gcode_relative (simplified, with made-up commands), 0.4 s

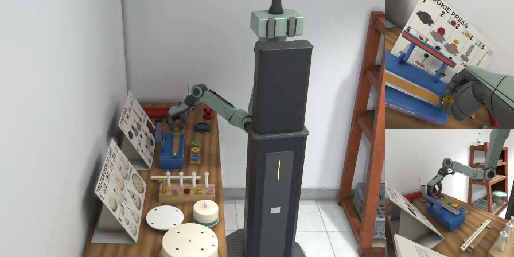R 367 429 105, 0 0 -100, 32 95 0, 17, tips 18 38 148, 31 74 150, 8 74 150, -13 51 68. Base. Camera -1984 664 1388, 87 -12 -48, -14 -99 0

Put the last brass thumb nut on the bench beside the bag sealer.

G91 G1 X34.8 Y-25.2 Z-10.1 A0.0 B0.3 C1.9 S1.7
M100 (thumb) 1.0 7.5 -2.6
M100 (index) -0.5 -2.5 -0.6
M100 (middle) 0.0 -2.2 -0.9
